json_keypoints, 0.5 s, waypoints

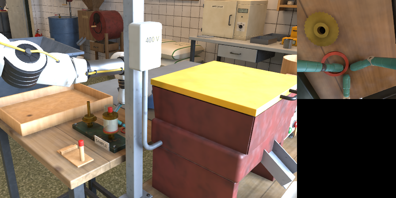R 683 -408 830, 8 -12 -99, 65 -74 14, 17, tips 0 -14 166, 13 8 167, -13 8 167. Base. Camera 27 -1099 1348, 68 64 -36, 69 -72 1
{"arm": {"points": [673.1, -393.8, 949.1, 671.1, -393.8, 827.7, 695.4, -421.5, 833.0], "thumb": [0.0, -14.3, 166.0], "index": [13.2, 7.9, 167.4], "middle": [-13.2, 7.7, 167.4]}, "base": [0.0, 0.0, 0.000]}

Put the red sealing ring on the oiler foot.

{"arm": {"points": [673.2, -394.3, 945.3, 675.8, -399.9, 825.0, 690.7, -416.9, 828.2], "thumb": [0.0, -10.3, 167.3], "index": [6.6, 3.8, 167.4], "middle": [-6.7, 3.9, 167.4]}, "base": [-0.1, 0.0, 0.000]}
